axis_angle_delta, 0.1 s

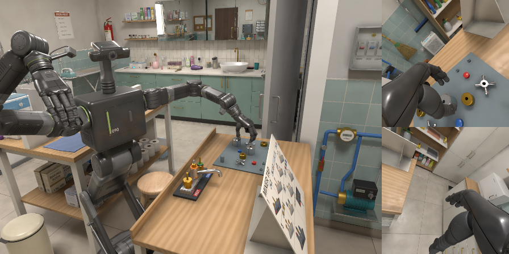R 367 -341 465, 0 0 -100, 100 0 0, 96, tips 15 -12 123, 21 106 124, 4 106 125, -13 107 122, -28 104 102. L 438 500 117, 5 1 -100, -98 -18 -5, 50, tips 15 -14 125, 24 -79 126, 6 -80 126, -10 -40 66, -21 -39 60. Base. Camera 1116 -592 703, -65 66 -37, 72 69 -4

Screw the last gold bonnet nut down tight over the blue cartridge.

right position: 0.0 0.0 0.0
left position: 0.2 3.9 -0.5; rotation: 0.01 -0.01 1.00 18.4; thumb: 0.0 0.0 0.0; index: 0.0 0.0 0.0; middle: 0.0 0.0 0.0; ring: 0.0 -0.1 0.0; little: 0.0 0.0 0.0
base: 0.0 0.0 0.0
